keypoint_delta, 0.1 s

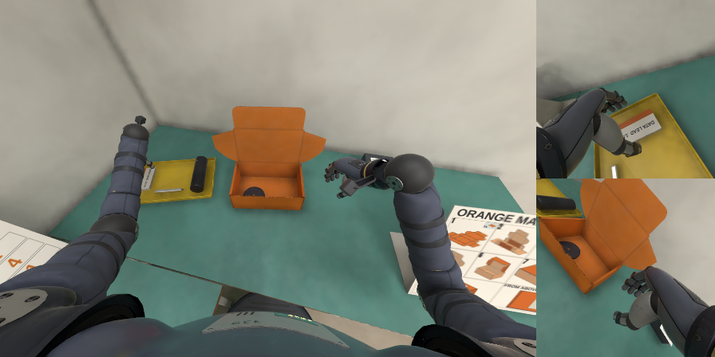R 201 437 315, -2 100 7, -32 -7 94, 44, tips 15 17 125, 21 76 126, 4 77 125, -12 77 122, -27 79 109. L -533 553 494, -3 99 16, 99 0 16, 80, tips 15 0 124, 21 -94 125, 4 -94 126, -13 -95 121, -28 -95 107. Base. Head 5 52. Camera 631, 0 78 62, 100 0 0

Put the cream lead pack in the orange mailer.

R500500500t500500500i500500500m500500501r500500500l500500500 L500536500494500500506500501t500495500i500505500m500504500r500505500l500504501 B500500500
